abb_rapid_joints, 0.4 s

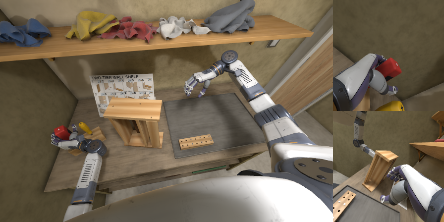R joints 46 45 -28 73 115 -99 -67, 521 -264 310, -20 39 -90, 2 92 39, 61, tips 15 9 124, 21 85 126, 4 85 126, -12 85 122, -28 88 109. L joints 1 13 -8 87 101 68 4, 550 433 182, 92 39 0, 39 -92 0, 72, tips 15 -3 124, 21 -90 125, 4 -90 125, -13 -91 122, -28 -93 108. Torso joints 877. Base. Head -14 52. Camera 123 -18 742, 60 -15 -79, -24 -97 0
T_ROB_R: MoveAbsJ [45.8,44.7,-28.3,73.1,115.1,-99.1,-66.8], vmax, fine, tool0;
T_ROB_R: g_MoveTo 60.6;
T_ROB_R: Set_thumb [14.7,9.0,124.3];
T_ROB_R: Set_index [21.1,84.6,125.8];
T_ROB_R: Set_middle [3.9,84.7,125.5];
T_ROB_R: Set_ring [-12.3,85.2,121.7];
T_ROB_R: Set_little [-27.9,87.5,109.3];
T_ROB_L: MoveAbsJ [1.1,12.7,-8.3,87.2,101.3,67.6,3.8], vmax, fine, tool0;
T_ROB_L: g_MoveTo 72.3;
T_ROB_L: Set_thumb [15.1,-3.2,124.2];
T_ROB_L: Set_index [21.2,-90.4,125.4];
T_ROB_L: Set_middle [4.0,-90.5,125.0];
T_ROB_L: Set_ring [-12.5,-91.2,121.8];
T_ROB_L: Set_little [-28.0,-92.6,108.0];
Set_torso [877.5];
Set_base [0.0,0.0,0.0];
Set_head [-13.9,52.1];

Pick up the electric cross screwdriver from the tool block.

T_ROB_R: MoveAbsJ [45.8,44.6,-28.3,73.0,115.1,-99.1,-66.8], vmax, fine, tool0;
T_ROB_R: Set_thumb [14.6,8.9,124.3];
T_ROB_R: Set_index [21.1,84.4,125.8];
T_ROB_R: Set_middle [3.8,84.6,125.5];
T_ROB_R: Set_ring [-11.8,85.6,121.6];
T_ROB_R: Set_little [-27.8,87.4,109.4];
T_ROB_L: MoveAbsJ [2.7,12.8,-8.0,85.3,101.6,66.9,3.9], vmax, fine, tool0;
T_ROB_L: Set_thumb [15.1,-3.0,124.2];
T_ROB_L: Set_index [21.2,-90.4,125.7];
T_ROB_L: Set_middle [3.9,-91.1,125.0];
T_ROB_L: Set_little [-27.9,-92.4,108.0];
Set_base [0.1,0.0,0.0];
Set_head [-13.8,52.0];
